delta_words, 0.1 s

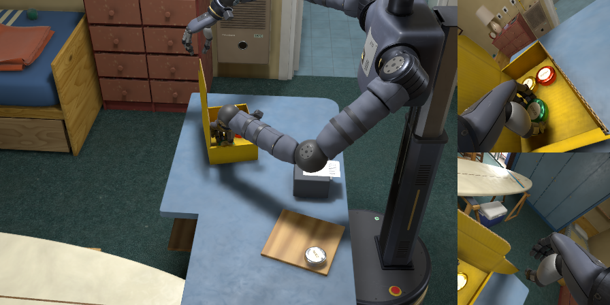R -123 949 1719, -7 100 -1, -99 -7 -14, 28, tips 15 26 124, 21 68 125, 4 68 125, -12 69 122, -28 71 109. L -26 1212 1527, 0 100 0, 23 0 -97, 51, tips 16 -13 124, 21 -79 125, 4 -80 125, -12 -74 122, -28 -90 109. Base. Camera 1236, -1 63 77, 100 2 0

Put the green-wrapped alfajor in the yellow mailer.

R right 0 close 1t500500500m500500500r500500500l500500500 L right 0 open 1t500502500i500499500m500498500r500498500l500498500 B500500500
